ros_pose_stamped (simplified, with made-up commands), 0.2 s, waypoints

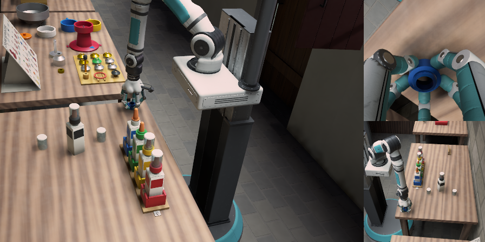R 296 -247 27, 0 0 -100, 99 -11 0, 38, tips 0 -26 147, 26 -8 146, 17 22 147, -16 22 146, -26 -8 146. Base. Camera 737 1358 1093, -34 -75 -56, -94 34 11
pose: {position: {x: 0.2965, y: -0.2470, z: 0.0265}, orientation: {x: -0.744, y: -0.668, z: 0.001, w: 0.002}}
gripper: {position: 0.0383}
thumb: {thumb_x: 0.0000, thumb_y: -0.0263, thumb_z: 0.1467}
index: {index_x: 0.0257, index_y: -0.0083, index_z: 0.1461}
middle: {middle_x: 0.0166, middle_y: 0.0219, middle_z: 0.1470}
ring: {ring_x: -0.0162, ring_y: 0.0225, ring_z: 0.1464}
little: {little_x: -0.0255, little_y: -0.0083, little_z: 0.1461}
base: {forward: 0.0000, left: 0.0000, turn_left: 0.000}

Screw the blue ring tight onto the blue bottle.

pose: {position: {x: 0.3035, y: -0.2395, z: 0.0518}, orientation: {x: -0.670, y: -0.742, z: 0.001, w: 0.002}}
gripper: {position: 0.0233}
thumb: {thumb_x: 0.0000, thumb_y: -0.0098, thumb_z: 0.1389}
index: {index_x: 0.0060, index_y: -0.0024, index_z: 0.1363}
middle: {middle_x: 0.0014, middle_y: 0.0023, middle_z: 0.1350}
ring: {ring_x: -0.0034, ring_y: 0.0048, ring_z: 0.1356}
little: {little_x: -0.0042, little_y: -0.0016, little_z: 0.1353}
base: {forward: 0.0001, left: 0.0001, turn_left: 0.000}
